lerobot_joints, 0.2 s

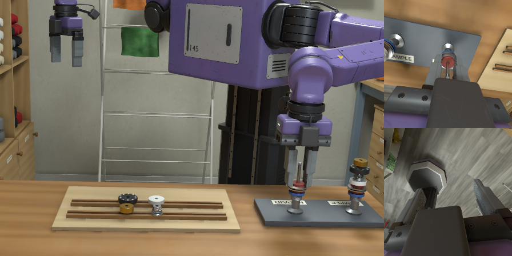R joints 170 -16 -25 131 41 -57 -25, 362 -340 219, 0 0 -100, 0 -100 0, 94. L joints 98 101 71 121 -67 -98 99, 365 442 83, 0 0 -100, 73 -68 0, 25. Torso joints 759. Base. Camera 1221 926 420, -72 -65 -25, -68 73 5
{"right_j1.pos": 169.7, "right_j2.pos": -16.4, "right_j3.pos": -24.5, "right_j4.pos": 131.1, "right_j5.pos": 40.9, "right_j6.pos": -57.1, "right_j7.pos": -24.8, "right_grip.pos": 100, "left_j1.pos": 98.2, "left_j2.pos": 100.6, "left_j3.pos": 71.5, "left_j4.pos": 121.5, "left_j5.pos": -66.8, "left_j6.pos": -98.3, "left_j7.pos": 98.6, "left_grip.pos": 27, "t1.pos": 759.4, "forward.pos": 0.0, "left.pos": 0.0, "turn_left.pos": 0.0}

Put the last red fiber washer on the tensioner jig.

{"right_j1.pos": 169.7, "right_j2.pos": -16.4, "right_j3.pos": -24.5, "right_j4.pos": 131.1, "right_j5.pos": 40.9, "right_j6.pos": -57.1, "right_j7.pos": -24.8, "right_grip.pos": 100, "left_j1.pos": 98.2, "left_j2.pos": 100.6, "left_j3.pos": 71.4, "left_j4.pos": 121.5, "left_j5.pos": -66.9, "left_j6.pos": -98.3, "left_j7.pos": 98.6, "left_grip.pos": 51, "t1.pos": 759.3, "forward.pos": 0.0, "left.pos": 0.0, "turn_left.pos": 0.0}
